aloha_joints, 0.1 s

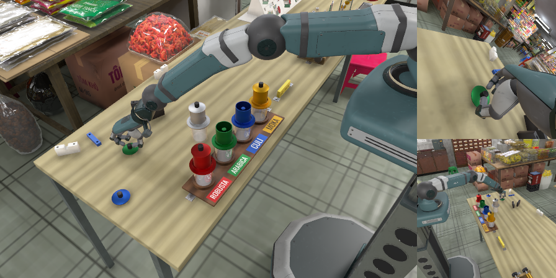R joints -32 86 43 12 0, 696 412 16, 3 1 -100, 85 53 3, 13, tips 17 27 106, 17 67 108, 6 43 74. Torso joints 771. Base. Camera -6 754 775, 49 -50 -71, -74 -67 -5
[-0.555, 1.508, 0.754, 0.204, -0.003, 0.13, 0.017, 0.027, 0.106, 0.017, 0.067, 0.108, 0.006, 0.043, 0.074, 0.771, 0.000, 0.000, 0.000]

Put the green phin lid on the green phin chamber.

[-0.554, 1.521, 0.744, 0.200, -0.004, 0.10, 0.017, 0.028, 0.106, 0.018, 0.062, 0.108, 0.006, 0.043, 0.074, 0.771, 0.000, 0.000, 0.000]
